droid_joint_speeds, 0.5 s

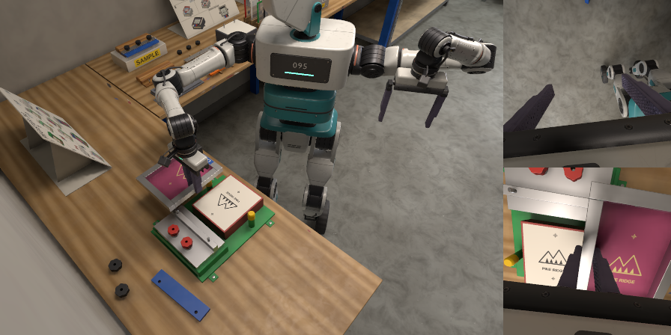R joints 86 38 -73 75 -97 103 -115, 556 -263 133, 0 0 -100, -50 -87 0, 22. L joints 157 78 -117 123 123 -115 49, 279 349 289, 0 0 -100, 0 -100 0, 128. Torso joints 374. Base. Camera 1199 97 1026, -64 -17 -75, -23 97 -2

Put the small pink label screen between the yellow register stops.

[0.07, -0.68, -0.07, -0.56, -0.07, -0.07, 0.13, 1.00, 0.00, 0.00, 0.00, 0.00, 0.00, 0.00, 0.00, 0.00, 0.000, 0.000, 0.000, 0.000]
